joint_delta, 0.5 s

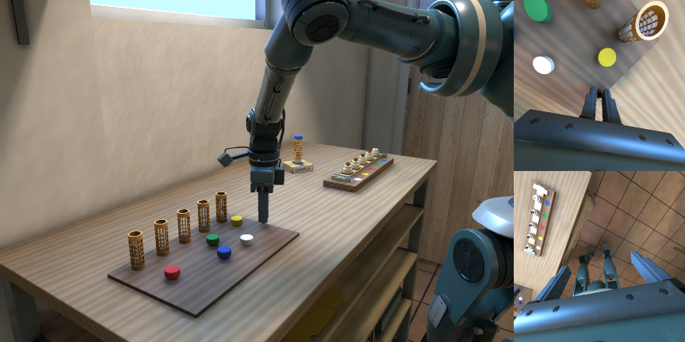R joints 115 35 -86 103 -65 103 -108, 399 -120 377, 0 0 -100, 0 -100 0, 110. L joints 64 120 -109 113 -94 46 -108, 136 554 35, 1 0 -100, 98 -18 1, 11. Torso joints 480. Base. Camera -690 648 392, 95 -9 -29, -10 -100 0

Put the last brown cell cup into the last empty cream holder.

R502499501498502502499500 L514392612534471619662498 T498 B500500500
